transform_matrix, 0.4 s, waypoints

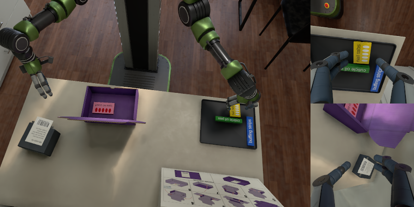R 512 -286 161, 58 40 -71, 59 39 71, 55, tips 0 -36 145, 12 35 147, -12 36 147. L 431 551 56, 0 0 -100, -2 100 0, 65, tips 0 41 145, 12 -41 147, -12 -41 147. Base. Camera 879 193 1034, -39 -3 -92, -12 99 2
right matrix: -0.559 0.588 0.585 0.512 0.829 0.393 0.397 -0.286 0.004 0.707 -0.708 0.161; gripper: 0.055; thumb: 0.000 -0.036 0.145; index: 0.012 0.035 0.147; middle: -0.012 0.036 0.147
left matrix: -1.000 -0.022 0.000 0.431 -0.022 1.000 -0.001 0.551 0.000 -0.001 -1.000 0.056; gripper: 0.065; thumb: 0.000 0.041 0.145; index: 0.012 -0.041 0.147; middle: -0.012 -0.041 0.147
base: 0.000 0.000 0.000

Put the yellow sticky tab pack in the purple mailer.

right matrix: -0.559 0.588 0.585 0.513 0.829 0.393 0.397 -0.286 0.004 0.707 -0.707 0.161; thumb: 0.000 -0.037 0.145
left matrix: -0.999 -0.034 -0.001 0.430 -0.034 0.999 -0.003 0.549 0.001 -0.003 -1.000 0.021; gripper: 0.066; thumb: 0.000 0.042 0.145; index: 0.012 -0.040 0.147
